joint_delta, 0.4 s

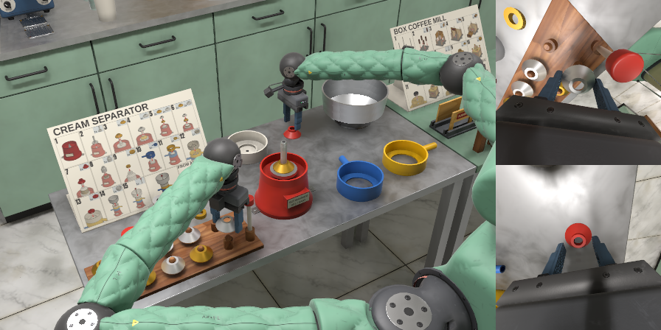R joints 103 21 -111 64 -72 80 -53, 992 -108 50, 0 0 -100, 100 5 0, 50. L joints 97 67 -88 125 -83 95 -4, 614 325 98, 0 0 -100, -89 -46 0, 59. Torso joints 461. Base. Camera -320 736 1046, 71 -36 -60, -48 -88 -3

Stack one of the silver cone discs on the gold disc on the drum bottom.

R502498493499505496498500 L550448545462569564527490 T502 B500500500
